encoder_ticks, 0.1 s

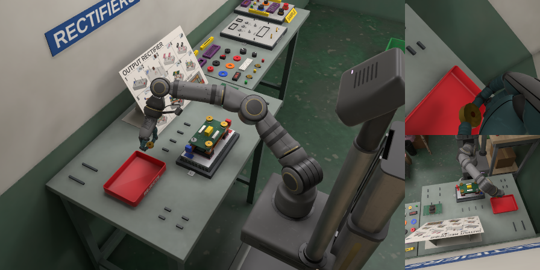R joints 26 59 71 53 -21 79 -66, 567 133 129, 1 0 -100, 4 100 0, 12, tips 15 22 91, 14 55 92, 6 38 53. Torso joints 420. Base. Camera -10 775 1032, 35 -61 -71, -87 -49 0
2343,2715,2855,2651,1812,2942,1293,12,15,22,91,14,55,92,6,38,53,420,0,0,2048

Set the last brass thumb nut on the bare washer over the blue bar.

2408,2755,2924,2614,1784,3202,1015,0,15,28,88,16,47,88,6,38,53,420,0,0,2048
